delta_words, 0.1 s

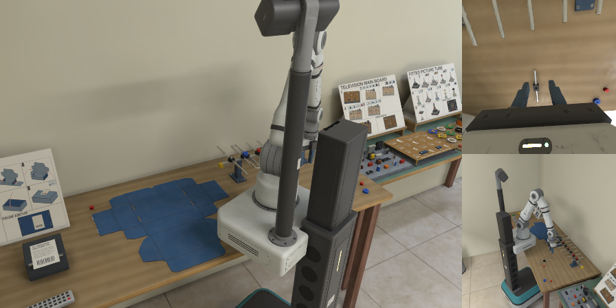R 336 870 1475, 0 100 1, 88 0 47, 40. Base. Camera 1003, 1 49 87, 100 -2 0

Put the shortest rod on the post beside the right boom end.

R right 9 down 32 near 41 tipaway 0 B500500500
